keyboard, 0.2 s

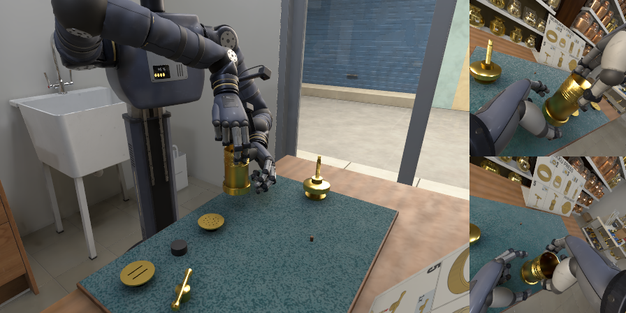R 3 265 655, 0 100 -2, 17 -2 -98, 49, tips 4 15 123, 25 77 125, 6 80 126, -10 43 56, -22 42 51. L 18 345 670, -61 41 -68, -75 0 66, 82, tips 15 2 124, 24 -95 125, 6 -95 125, -10 -40 66, -21 -39 59. Camera 1214, 0 39 92, 100 1 0

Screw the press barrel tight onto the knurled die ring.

R> x15 L> a6 f2 s5
